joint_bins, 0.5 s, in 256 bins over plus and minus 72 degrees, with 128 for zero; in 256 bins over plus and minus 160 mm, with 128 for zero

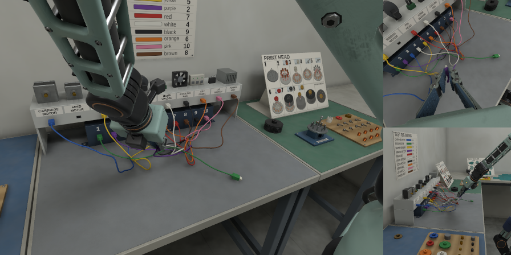R joints -66 46 -56 124 -14 14 88, 518 -7 931, 42 -51 -75, -77 -64 1, 11. Torso joints 371. Base. Camera 86 258 1263, 66 -58 -49, -63 -77 6

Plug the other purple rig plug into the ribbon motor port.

159 111 139 130 90 87 97 0 128 128 128 128
